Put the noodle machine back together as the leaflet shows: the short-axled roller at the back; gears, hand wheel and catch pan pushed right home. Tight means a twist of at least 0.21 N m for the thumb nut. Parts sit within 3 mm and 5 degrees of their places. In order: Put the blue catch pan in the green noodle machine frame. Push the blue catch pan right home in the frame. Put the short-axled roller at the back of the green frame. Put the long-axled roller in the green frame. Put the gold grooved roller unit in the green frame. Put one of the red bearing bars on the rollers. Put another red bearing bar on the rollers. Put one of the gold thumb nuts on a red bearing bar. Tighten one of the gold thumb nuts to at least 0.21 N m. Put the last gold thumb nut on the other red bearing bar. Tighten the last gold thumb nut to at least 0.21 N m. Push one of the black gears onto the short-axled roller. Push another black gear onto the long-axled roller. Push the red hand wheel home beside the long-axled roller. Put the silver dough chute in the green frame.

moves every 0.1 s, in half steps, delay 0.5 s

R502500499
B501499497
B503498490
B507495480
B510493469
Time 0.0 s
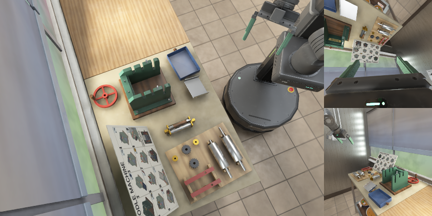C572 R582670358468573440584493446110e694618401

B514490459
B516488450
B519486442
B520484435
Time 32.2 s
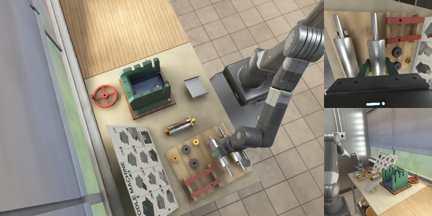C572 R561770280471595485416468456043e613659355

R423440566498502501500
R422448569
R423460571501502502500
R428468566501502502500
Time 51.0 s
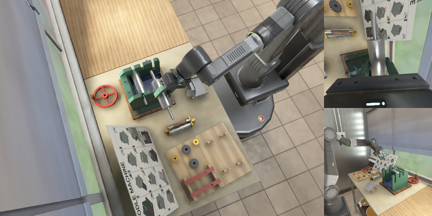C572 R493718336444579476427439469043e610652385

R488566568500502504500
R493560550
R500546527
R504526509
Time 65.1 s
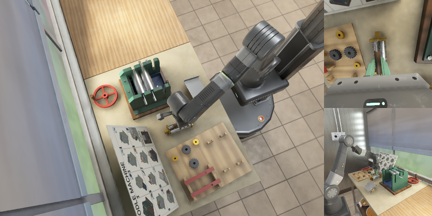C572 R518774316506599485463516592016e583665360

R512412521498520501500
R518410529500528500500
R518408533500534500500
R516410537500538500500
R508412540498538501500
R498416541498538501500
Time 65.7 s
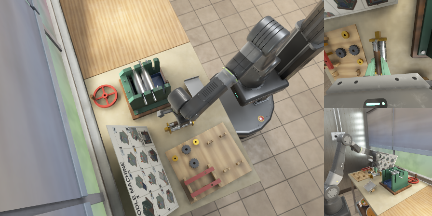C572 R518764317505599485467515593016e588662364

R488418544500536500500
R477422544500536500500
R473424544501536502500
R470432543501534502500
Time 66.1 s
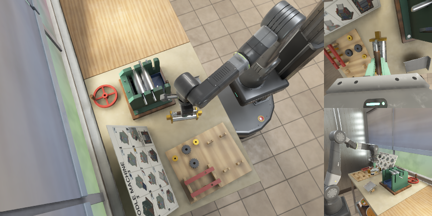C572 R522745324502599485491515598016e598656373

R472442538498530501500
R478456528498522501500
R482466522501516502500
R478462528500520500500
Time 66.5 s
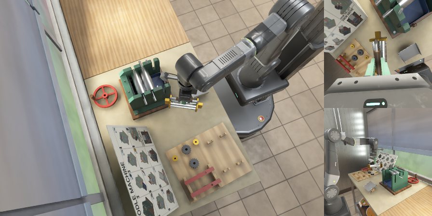C572 R519728333498599485518516597016e604654380

R467452538500528500500
R461450548500534500500
R458456551500536500500
R460468555499538503500
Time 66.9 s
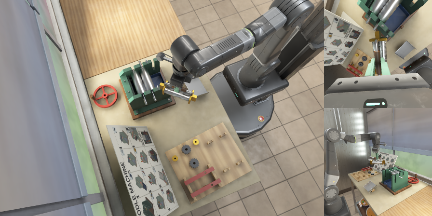C572 R514717340494599485538516591016e604653382

R464484553499538503500
R468506553500536500500
R469528555500536500500
R472554556500538500500
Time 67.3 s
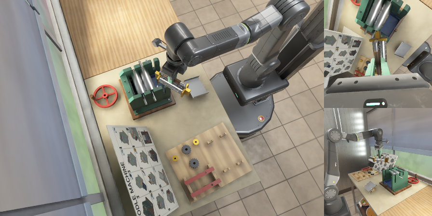C572 R508709347492599487553515583016e600654382

R478568555500536500500
R484572545500530500500
R489564532500522500500
R497546517
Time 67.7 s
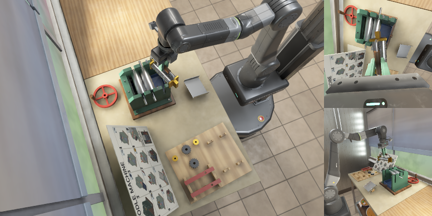C572 R498706359488599490576516563016e596655383

R502526504
R504508500
hold
R503496501
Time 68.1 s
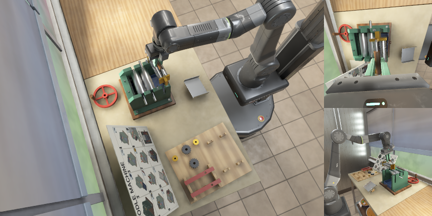C572 R492720371486599493590516541016e592656385

hold
hold
hold
R502494499
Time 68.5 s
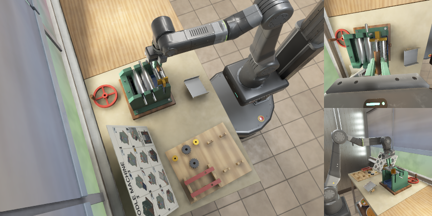C572 R491728373486599494592516536016e591656385

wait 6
R503498501500502500500
R503502501
R503506501
R503506501
R503506501
R502506499
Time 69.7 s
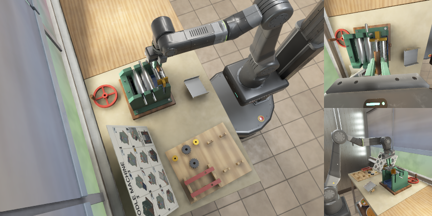C572 R491728373486599494592516537016e591656385

R502506499
R503506501
R503504501
hold
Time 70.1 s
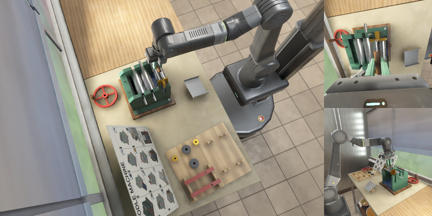C572 R491730373486599494592515536016e591657385

hold
hold
R504508500
R503524501
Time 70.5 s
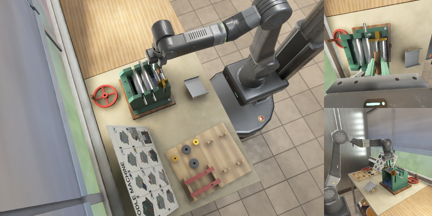C572 R491732373485599494592516536016e590657385

R503532501500502500500
R503530501
R504528500
R503528501
R503528501500500500500
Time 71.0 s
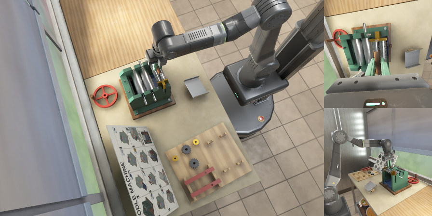C572 R491733373486599494592516536016e590657385

R503528501
R503524501
R503518501
R503506501
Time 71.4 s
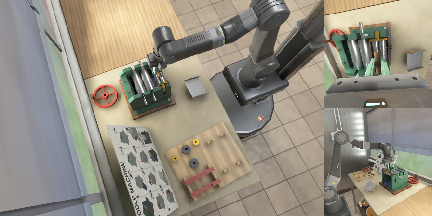C572 R491741373485599494592516536016e588657384

hold
hold
R502498499501500502510
hold
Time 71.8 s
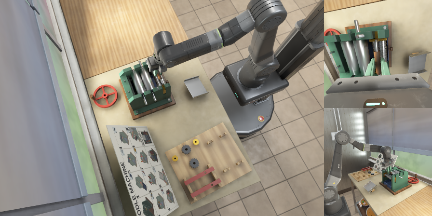C572 R491748373485599494592516536016e586658384

hold
hold
hold
hold
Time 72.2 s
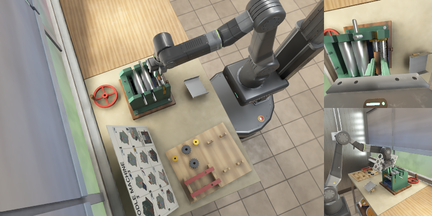C572 R491750373485599494592516536016e586658384

R509464500
R516430497500498500512
R526416476501490502500
R530424452504480503500
R534428432504474505500
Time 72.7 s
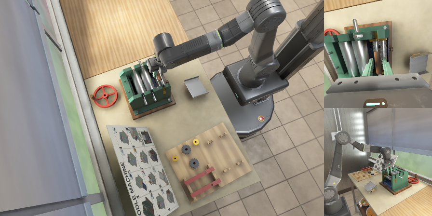C572 R491750373485599494592516536026e586658384

R536432423505470506500
R538440417505466506500
R537452416507464505500
R534470419508464507500
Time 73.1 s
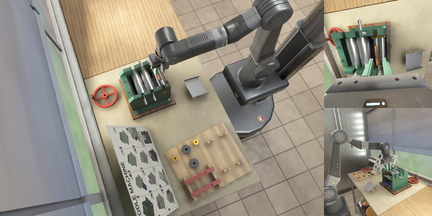C572 R494738371484599494591517539026e592656385

R531488423506464508500
R529502426505462506500
R527512431505462506500
R523522433506462508500
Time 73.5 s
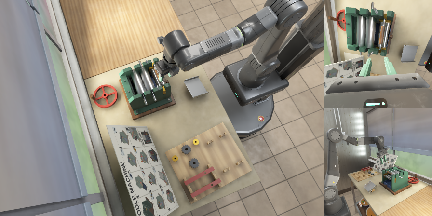C572 R501724355481598494579519558038e600654383

R522526436506464508500
R519526447505470506500
R513524458504474505500
R513524463504476505500
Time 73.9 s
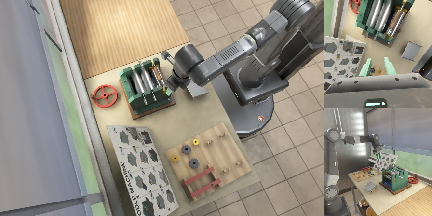C572 R508720338478597494559518579038e604653380

R514526460504476505500
R518532449505472506500
R521540439505466506500
R526546430506464508500
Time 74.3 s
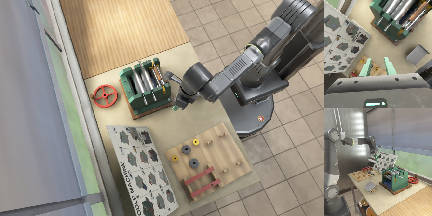C572 R512725325474596493538517591038e605654377

R531546425506462508500
R537550420506464508500
R541550416505466506500
R544550412505468506500
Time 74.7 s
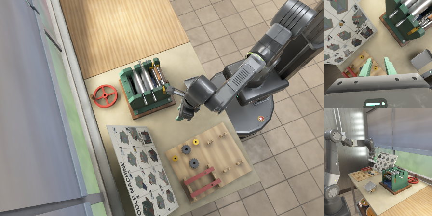C572 R515732315472596491517514598038e604655373

R549548412505472506500
R551546413504476505500
R553544412502480504500
R556542413502484504500
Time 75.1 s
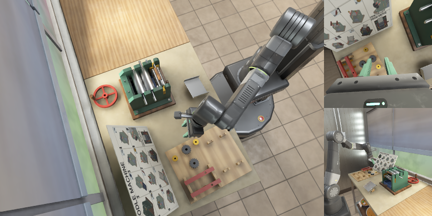C572 R521741301470595489492509599038e603657365

R556542418502484504500
R541546429501486502500
R525548446500490500500
R508538470
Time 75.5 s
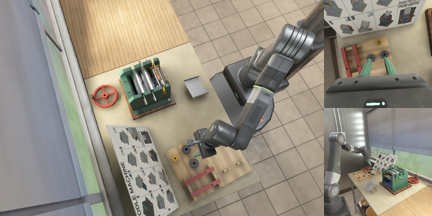C572 R532753279468594486468503595038e603661353

R497526490
hold
R499502503
R501498502
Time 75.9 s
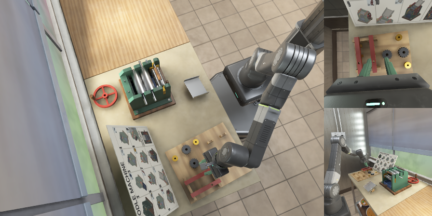C572 R543763261467593484457500590038e605667341

hold
hold
hold
hold
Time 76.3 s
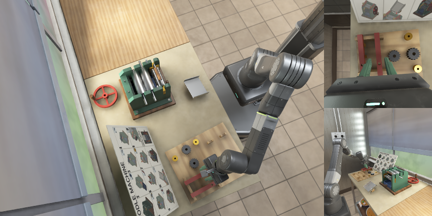C572 R543770257468593483455501589038e604670336

R500498504
hold
hold
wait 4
R488514497501500502500
